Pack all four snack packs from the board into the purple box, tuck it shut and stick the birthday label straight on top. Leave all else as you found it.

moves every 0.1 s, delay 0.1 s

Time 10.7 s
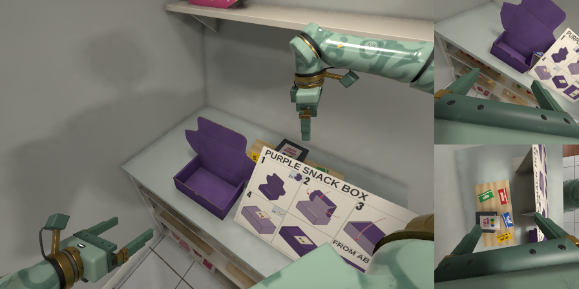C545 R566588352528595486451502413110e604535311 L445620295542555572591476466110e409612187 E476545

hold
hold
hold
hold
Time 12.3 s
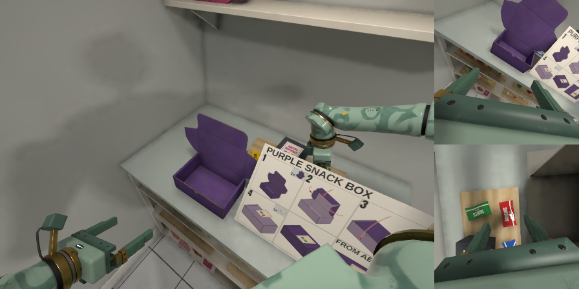C545 R591635344531594485456500410071e612549301 L445619294542555572591476465110e406611187 E476545

hold
hold
hold
hold
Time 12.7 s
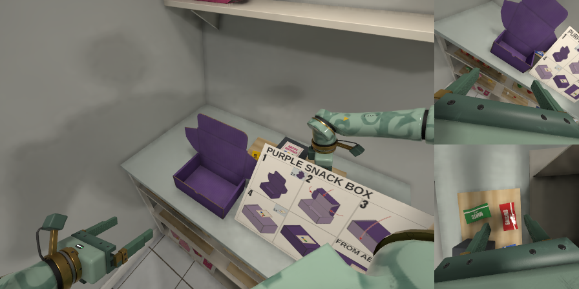C545 R592637343531594485457500410071e613549301 L445619294542555572591476465110e406611187 E476545

R500518500500502500500
R500537500500503500500
R499546500500503500500
R499544500500503500500
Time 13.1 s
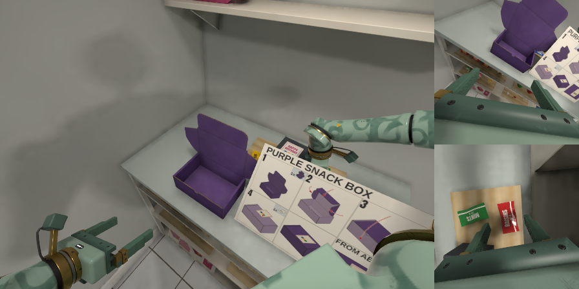C545 R593647344531594484454500411071e610552304 L445619294542555572591476465110e406611187 E476545

R500536500
R500528499
R500519499
R500512500
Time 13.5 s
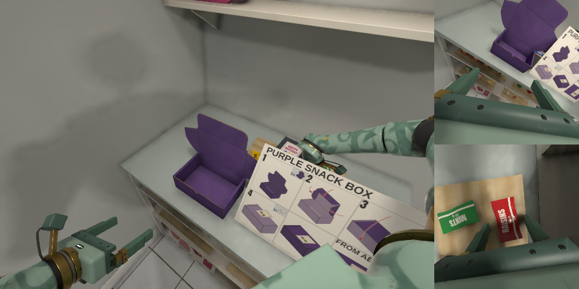C545 R592662344531594483452500412071e604560308 L445619294542555572591476465110e406611187 E476545

R500506500
R500502500
hold
hold
R500501500
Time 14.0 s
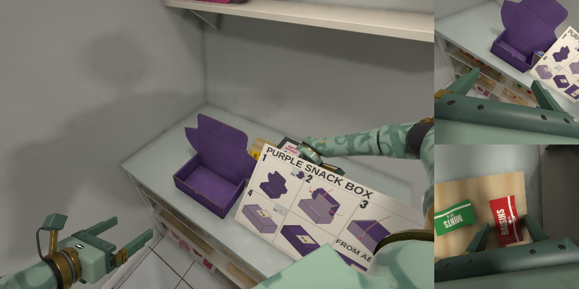C545 R592664344530594484453500412071e602562309 L445619294542555572591476465110e406611187 E476545

R500502500
R500502499
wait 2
R500502499500500501460
R500502499500500501460
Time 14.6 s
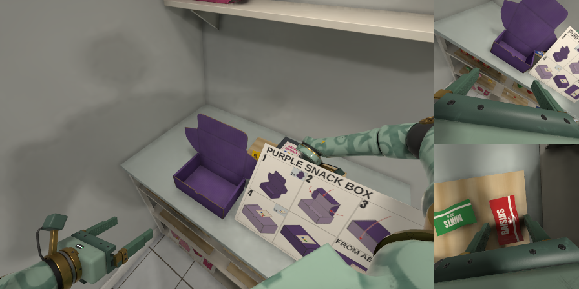C545 R592664344531594484452500412071e602562309 L445619294542555572591476465110e406611187 E476545

R500502499500500500460
R501502500499500500490
R501502499499500500490
R501502500500500500490
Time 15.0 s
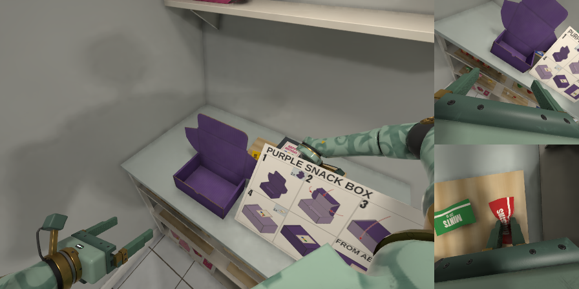C545 R592664344530594484453500412021e603562309 L445619294542555572591476465110e406611187 E476545

R500502499500500500494
R500502499500500500495
hold
hold
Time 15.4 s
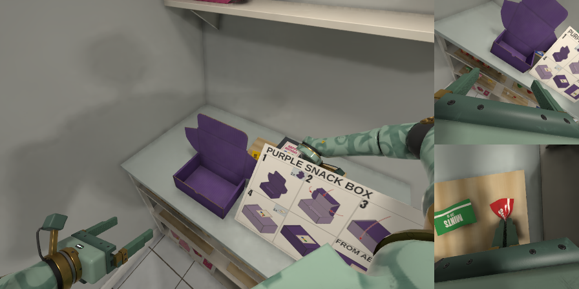C545 R592664344530594484452500412003e603562309 L445619294542555572591476465110e406611187 E476545

hold
hold
hold
hold
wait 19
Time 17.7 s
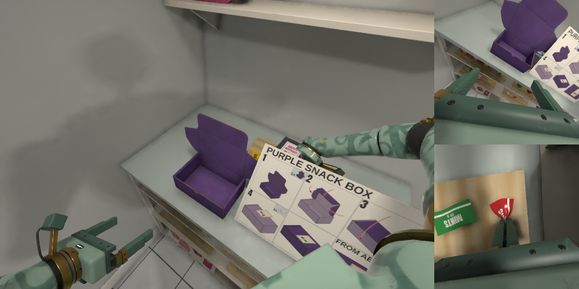C545 R592664344530594484452500412003e603562309 L445619294542555572591476465110e406611187 E476545

hold
hold
hold
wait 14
R500497499
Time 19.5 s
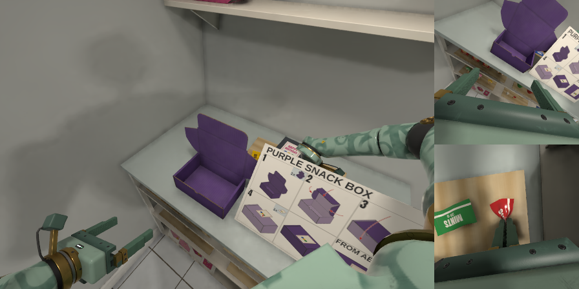C545 R592664344530594484452500412003e603562309 L445619294542555572591476465110e406611187 E476545

R500488499
R501473500e510482496
R500459500
R500451500
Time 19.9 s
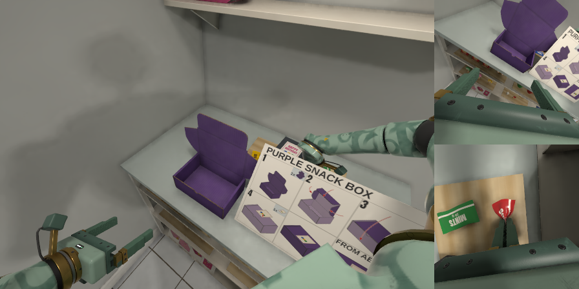C545 R592659344530594484452500412003e605558308 L445619294542555572591476465110e406611187 E476545

R500448500
R501459499
R501480499
hold
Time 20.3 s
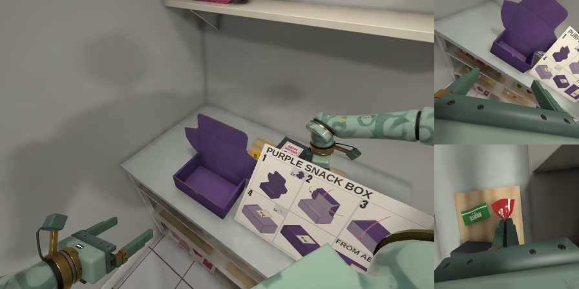C545 R592640344530594485453500412003e612550302 L445619294542555572591476465110e406611187 E476545

hold
hold
hold
hold
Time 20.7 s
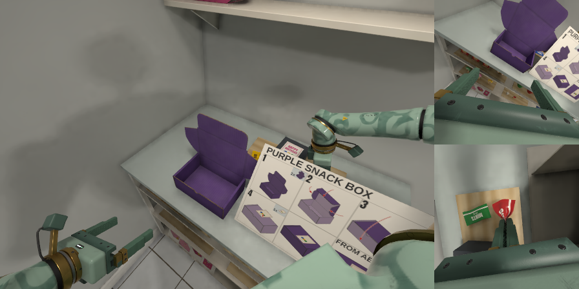C545 R592638344530594484452500412003e612549302 L445619294542555572591476465110e406611187 E476545

hold
hold
hold
hold
hold
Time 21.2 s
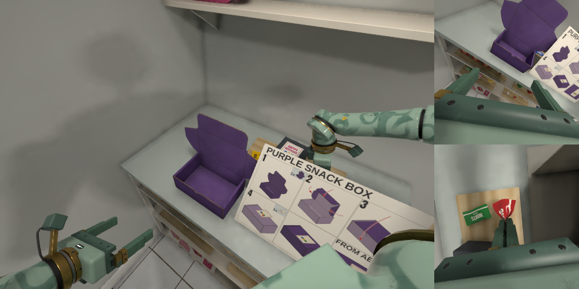C545 R592638344530594484452500412003e612549302 L445619294542555572591476465110e406611187 E476545

hold
hold
hold
hold
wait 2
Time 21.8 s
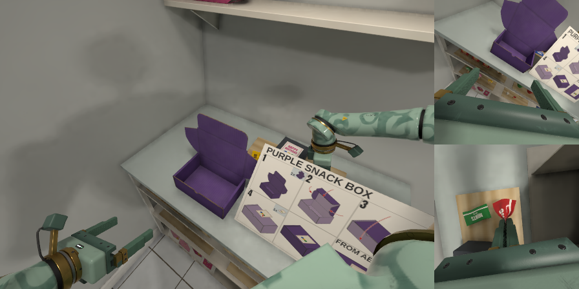C545 R592638344530594484452500412003e612549302 L445619294542555572591476465110e406611187 E476545

hold
hold
hold
hold
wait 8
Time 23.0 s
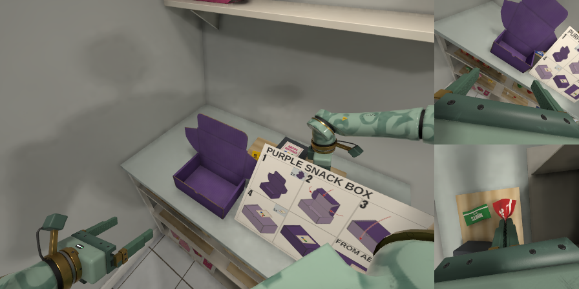C545 R592638344530594484452500412003e612549302 L445619294542555572591476465110e406611187 E476545

hold
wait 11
R499477501500494500500
R498454501500487499500
R497443501500484499500
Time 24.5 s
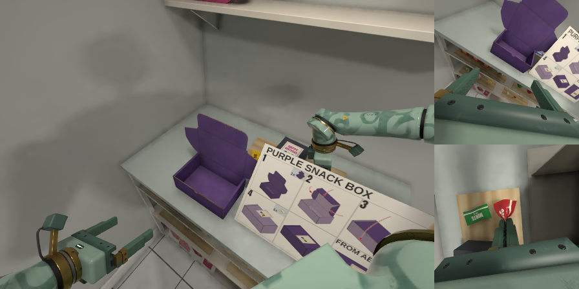C545 R592635344530594485455500411003e613548301 L445619294542555572591476465110e406611187 E476545

R497444501500484499500
R496444502500484499500
R494444502499484499500
R488446502499483499500
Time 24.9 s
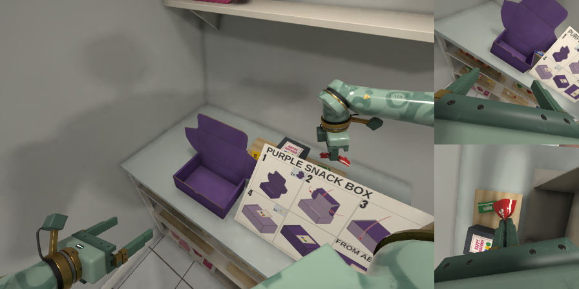C545 R591612345534594493477501403003e618544294 L445619294542555572591476465110e406611187 E476545

R480450501499482499500
R469456502499482499500
R460465503499484499500
R452474504500486499500e478485528 Le500500501
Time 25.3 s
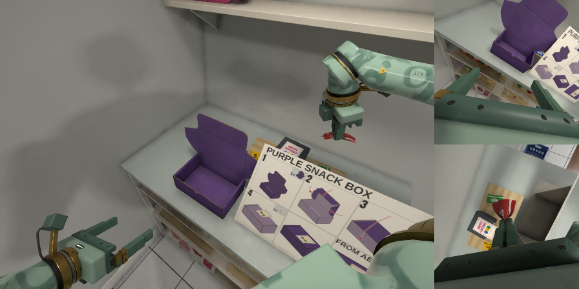C545 R583591346535594502502501400003e617541296 L445619294542555572591476465110e406611187 E476545

R447482504500487499500e472482531
R446490503500489500500e468478530
R445495502500490500500
R444498502500491500500
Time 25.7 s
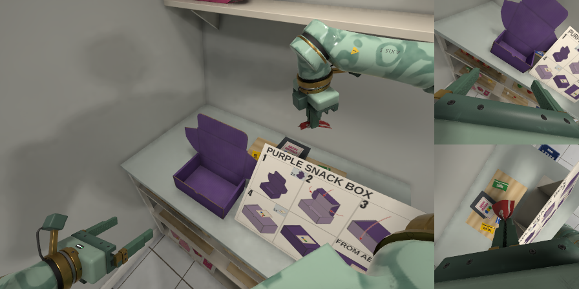C545 R562582347535593508521501402003e606534308 L445619294542555572591476465110e406611187 E476545

R444500503499491500500e459489527
R443500503500490501500
R442500503500490501500
R443501502500491501500
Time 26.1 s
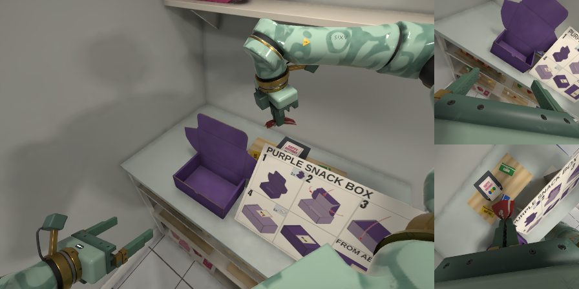C545 R538581349535593513534500406003e588528320 L445618294542555572591476465110e406611187 E476545

R443500503500491501500
R444500503500490501500
R443500502500490501500
R443501502500490501500
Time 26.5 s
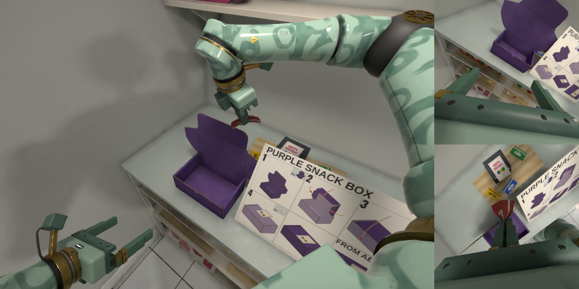C545 R515581350533593517547500412003e567526327 L445618294542555572591476465110e406611187 E476545

R443504503500490500500
R446512504500489500500e451511501
R452522504501488501500
R465536504501488501500
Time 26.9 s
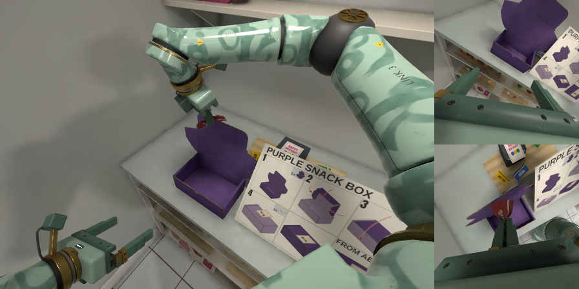C545 R491584352531593522559499419003e546528329 L445619294542555572591476465110e406611187 E476545

R478547504501488501500
R490554504500489501500
R498556504500490501500
R502557504500490501500e505539500
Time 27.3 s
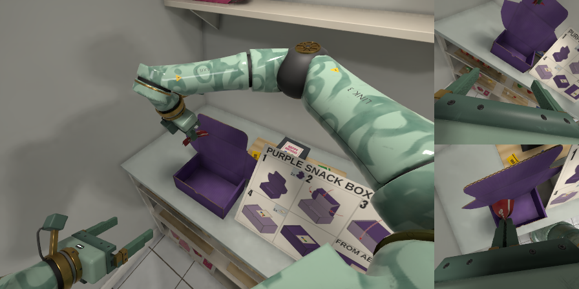C545 R480602354527593527572500430003e536539329 L445619294542555572591476465110e407611187 E476545

R503557504501491501500e503534499
R503556503501493501500e499529497
R502556503500496500500
R503557503500498500500
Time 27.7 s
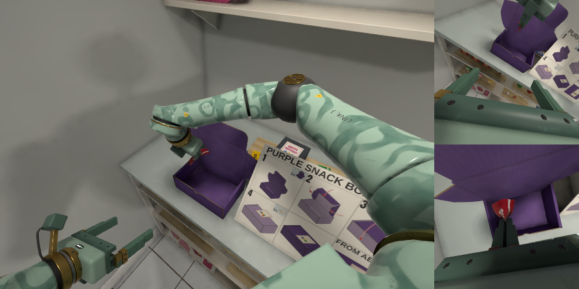C545 R481625355523592530580500440003e536553328 L445619294542555572591476465110e406611187 E476545

R504557503
R504556503e491530489
R504555503
R503543502
